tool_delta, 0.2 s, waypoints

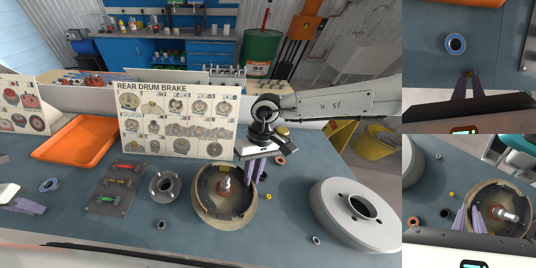R 172 443 198, 5 96 -27, -98 0 -20, 19. L -570 519 124, 0 100 0, 100 0 7, 15. Base. Head 6 47. Camera 536, 0 73 68, 100 0 0

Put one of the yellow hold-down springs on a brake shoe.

R500500500500500500505 L500500500500500500485 B500500500
